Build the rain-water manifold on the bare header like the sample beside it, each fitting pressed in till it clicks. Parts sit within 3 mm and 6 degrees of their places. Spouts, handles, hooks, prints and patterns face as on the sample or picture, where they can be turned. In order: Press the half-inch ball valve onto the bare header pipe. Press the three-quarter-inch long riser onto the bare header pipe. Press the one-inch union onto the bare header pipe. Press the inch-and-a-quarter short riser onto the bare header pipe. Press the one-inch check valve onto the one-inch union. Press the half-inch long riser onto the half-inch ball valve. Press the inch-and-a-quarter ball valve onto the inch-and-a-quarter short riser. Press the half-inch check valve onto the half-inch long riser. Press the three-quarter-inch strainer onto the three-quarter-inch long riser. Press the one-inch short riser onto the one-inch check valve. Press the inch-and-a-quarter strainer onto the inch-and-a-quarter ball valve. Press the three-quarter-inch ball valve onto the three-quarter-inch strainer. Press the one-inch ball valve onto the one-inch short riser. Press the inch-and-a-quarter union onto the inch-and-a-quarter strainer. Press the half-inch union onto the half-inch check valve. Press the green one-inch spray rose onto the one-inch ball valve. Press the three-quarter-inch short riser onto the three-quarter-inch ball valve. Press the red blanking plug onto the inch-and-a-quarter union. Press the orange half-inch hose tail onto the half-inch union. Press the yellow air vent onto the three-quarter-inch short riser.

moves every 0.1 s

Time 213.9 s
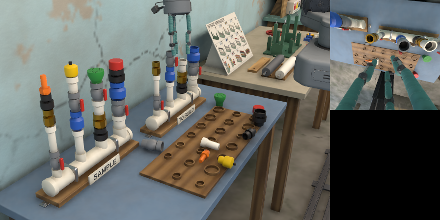C526 R515605600507597479471522593053e564530595

R505507483497517496500
R505507483497517495500
R504508483498518495500
R503509482498518495500
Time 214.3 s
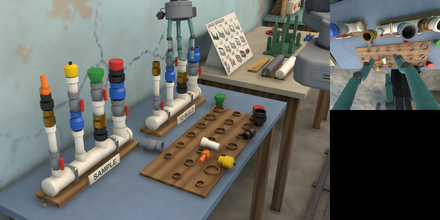C526 R516609593507596474498527596067e566529593

R503510482498518495500
R503511483498518494500
R502512483499517494500e501504494
R501513482499517494500
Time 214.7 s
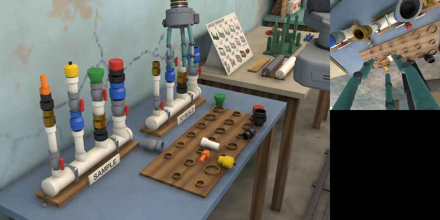C526 R517614585507595470526528593067e566529591

R501514482499518494500
R501514483500518495500
R500516483500517495500
R499516483500517494500
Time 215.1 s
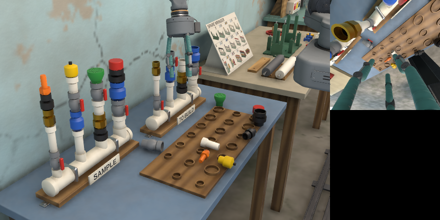C526 R517620577507594467552525582067e566530588

R498517483501518494500
R498518484501518494500
R498519484501518494500e497508492
R497519485502517495500e497510491
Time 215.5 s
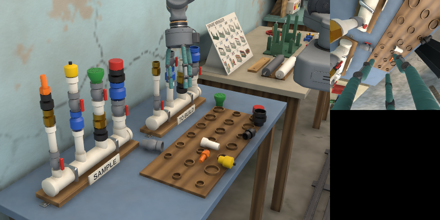C526 R516628570507594467574518564067e563533585

R495519486502517495500
R495520486502518495500
R494521486502518495500
R494522487503518496500
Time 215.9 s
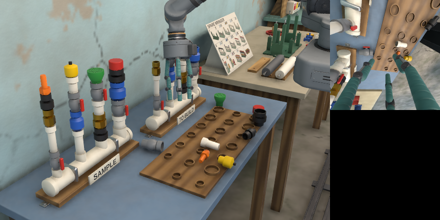C526 R513637564505595468590509542067e560537581

R494522489503518496500
R493522488503517497500
R492523490503518497500e494513491
R491522491503518497500e494513491
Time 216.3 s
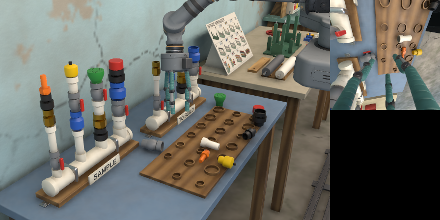C526 R510647560503596471599502517067e556542577

R491522492504518498500e494514490
R490523492504518498500e494513489
R489523493503518499500
R489524495503518499500
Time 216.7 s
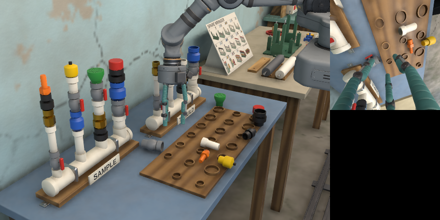C526 R505657556499597476599499489067e552548573

R489522496503518500500
R490522496503515500500
R493519497502511500500
R495514498502506501500
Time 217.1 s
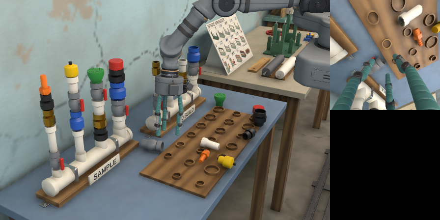C526 R502667555495598480595498469067e549554569

R498508499501503501500
R499503499
hold
R500500500
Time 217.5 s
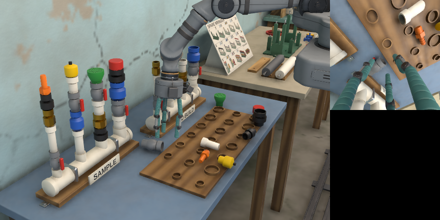C526 R501668555494598481595499468067e548555569

hold
R500502500
R500506499
R499513497
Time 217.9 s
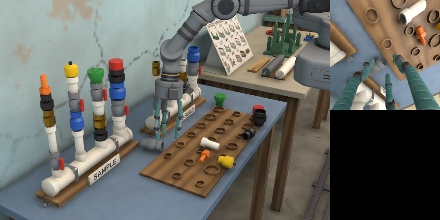C526 R501670555494598481595499468067e548556569

R498520496
R498522496
R498520496
R499514497
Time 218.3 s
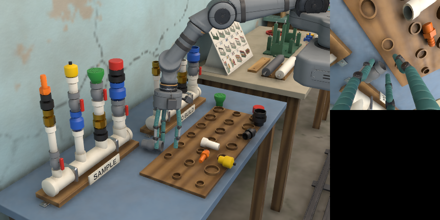C526 R500679553495598480595499468067e546563567

R500507499
R500503500500500501478e505506501
R500502500
hold
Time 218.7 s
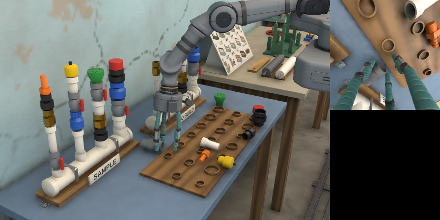C526 R500680553494598481595500468058e546566567

hold
R500501500
hold
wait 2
R500499500500500500506
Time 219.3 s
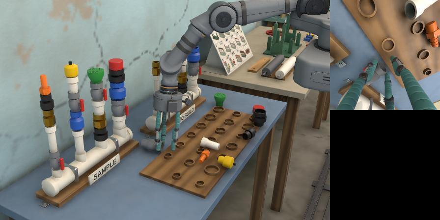C526 R500680553494598481595500468048e546566567

R500495500
R500485499
R500475500
R500471500
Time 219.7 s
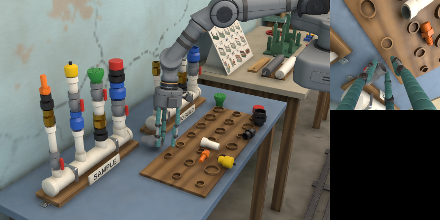C526 R500674553493598481595500468048e547560567

R500475500
R500483500
hold
R500499500
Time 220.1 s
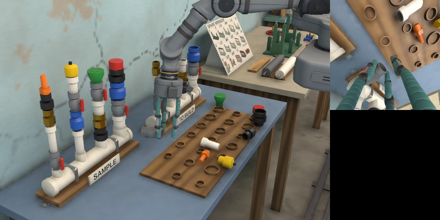C526 R500667553494598481595500468048e548554567

hold
hold
hold
R502497501499502499500
R504494503497505498500
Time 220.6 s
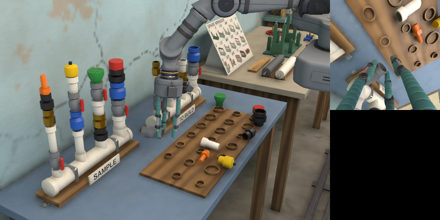C526 R501666553495598480594498466048e548554567

R508490505495509496500
R511487507493513494500
R512485509492515493500
R512485510492515493500
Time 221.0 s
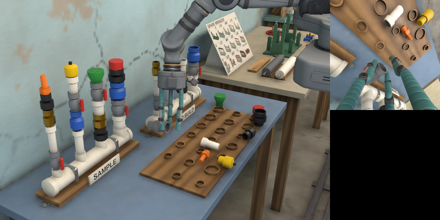C526 R505660556497595470585487449048e549549573

R512484510492515494500
R512484511492515494500
R512484512491516494500
R510484513491516494500e511494522
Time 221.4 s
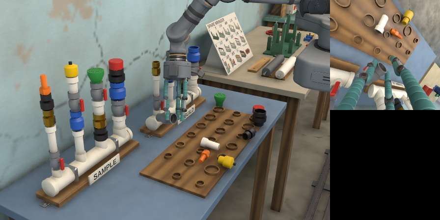C526 R511653560497591459569472433048e553544581

R509484514491515494500
R509484514491515495500
R509484515491516495500
R509484515491516495500
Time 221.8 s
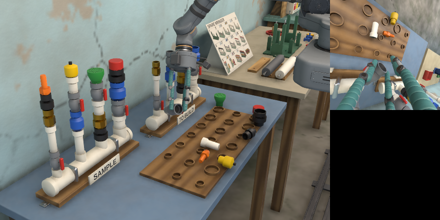C526 R515646567492585448549458424048e558541591

R508484516491516496500
R507484516491515496500
R507483517490515496500
R506484517490516496500
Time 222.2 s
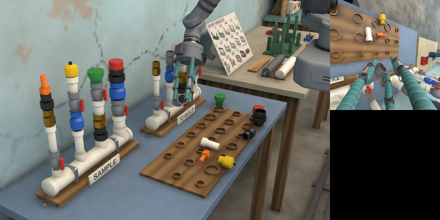C526 R518639574483578439528445421048e565538600

R506485518490516496500e519498520
R506484518490516497500
R506483519490516498500
R505484519490515498500
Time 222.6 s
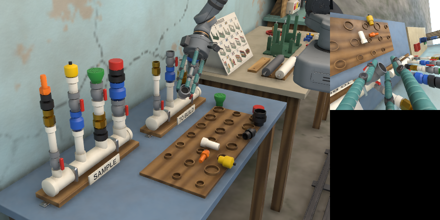C526 R521632582470569434507433426048e573536608

R505485520490515498500
R504484520490516498500
R504483521490516499500
R504483521490515500500
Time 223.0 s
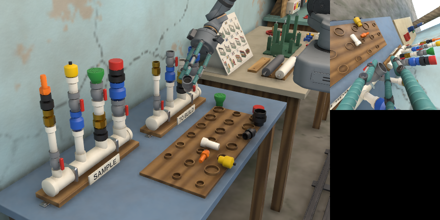C526 R523625590455560433489422438048e581534615

R504484522489515500500
R503484523489516500500
R502484524489516501500
R502483525490515502500
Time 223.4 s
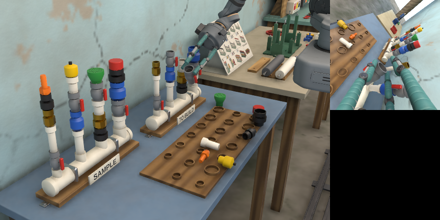C526 R524618600439548437477413456048e590533621

R502483526490515503500e523503511
R501483527490516503500e522503510
R501483527490515504500
R500483529490515505500
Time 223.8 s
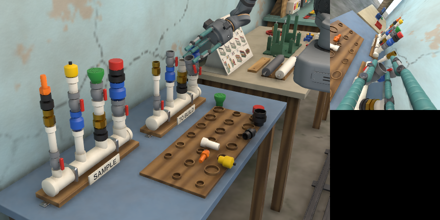C526 R525610612423536447474407475048e599534626

R498483531490515506500
R498483532490515507500
R497484533491514508500
R496484534492514510500
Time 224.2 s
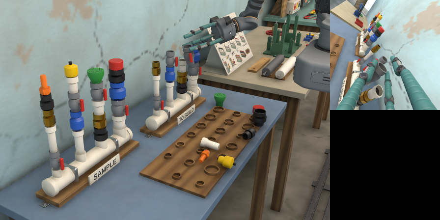C526 R525603627410519461482402493048e605536630

R493486534494513511500
R492489533496512512500
R493496526497509511500
R495504518498506508500
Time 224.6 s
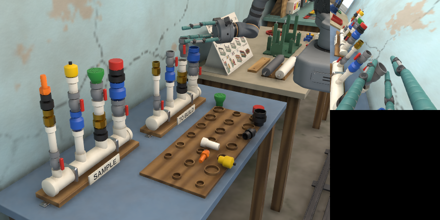C526 R522600640403502475498400500048e607544633

R497508509499503504500
R499508503
R500505500
hold
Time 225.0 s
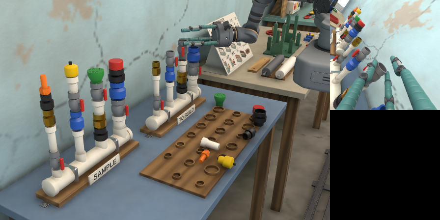C526 R522602641403500477500400500048e606550634

hold
hold
R500501499
R500502499
R500504499
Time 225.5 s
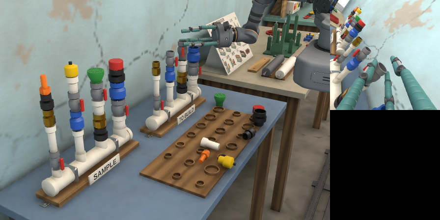C526 R522603641403500477500400500048e606550634

R500505499
R500507499
R500508500
R501508500
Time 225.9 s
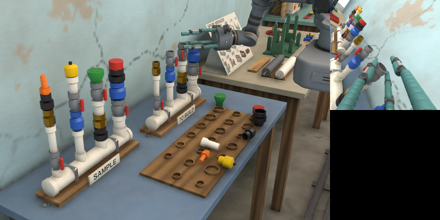C526 R522606641403500476500400500048e606553635

R500507500
hold
R500501500
hold
hold
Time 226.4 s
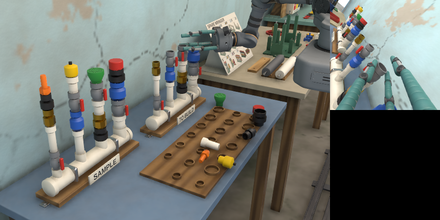C526 R522608641403500477500400500048e605555635

R500500500500500501515
hold
hold
hold
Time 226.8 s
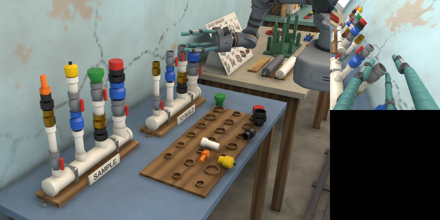C526 R522608641403499477501400500063e605555635

hold
hold
R503500501
R508500502
R514499504501500500500
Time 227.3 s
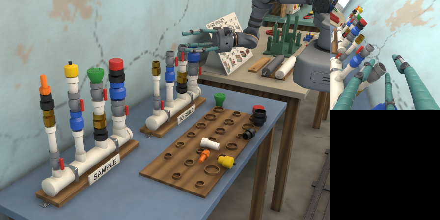C526 R523608641403499477501400500063e607555635

R520498506503498500500
R520498505506496500500
R513497503509494500500
R504496500512492500500
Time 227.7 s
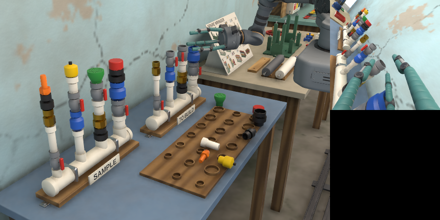C526 R531607643404502472501400491063e612554637

R500496499514490500500
R498496498515489500500
R497495498515490500500
R497496498515490500500
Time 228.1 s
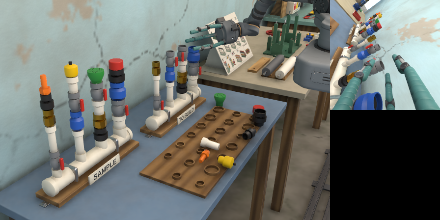C526 R530605642410510459503405470063e612552637

R497496498516490499500e497496497
R497496498515490499504e495493497
R498496498515491499500e493492499
R497497499515491499500e494492497
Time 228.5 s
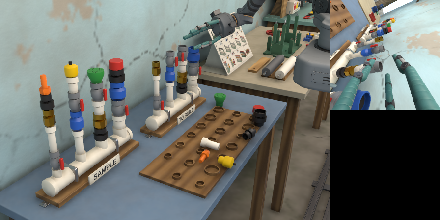C526 R530604641417523449507414450067e609549637

R496497498515490499500
R497496498515490498500
R497496499515490498500
R497497499515490498500
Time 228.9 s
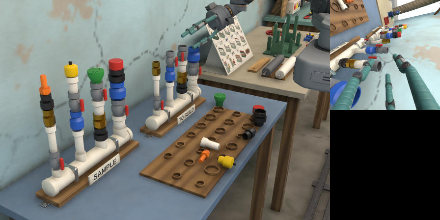C526 R528602640426538444513427433067e605546635

R497497499515490498500
R497497498514490498500
R496497499514490498500
R496498499515489497500
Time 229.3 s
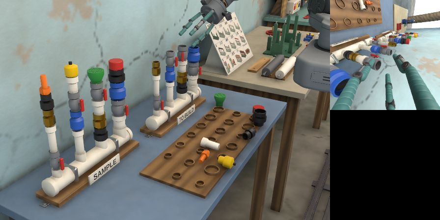C526 R527601640437553443522442421067e600542633

R497498499515489497500
R497498499514490497500
R497497499514490497500
R496497499514489497500e486494491
